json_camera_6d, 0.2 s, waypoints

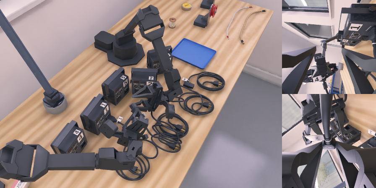R -22 70 917, 6 -67 74, -52 62 60, 25. L -28 30 979, -88 20 -42, -19 67 72, 55. Camera 928, 0 -63 -78
{"right": {"position": [-0.022, 0.070, 0.917], "rotation": [0.855, 0.422, 0.303, -0.515, 0.616, 0.596], "gripper": 0.025}, "left": {"position": [-0.028, 0.030, 0.979], "rotation": [-0.427, -0.717, 0.551, -0.195, 0.668, 0.718], "gripper": 0.055}}

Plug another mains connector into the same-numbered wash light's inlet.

{"right": {"position": [-0.033, 0.085, 0.921], "rotation": [0.849, 0.421, 0.320, -0.528, 0.679, 0.510], "gripper": 0.015}, "left": {"position": [-0.061, 0.032, 0.993], "rotation": [-0.380, -0.636, 0.672, 0.005, 0.725, 0.689], "gripper": 0.055}}
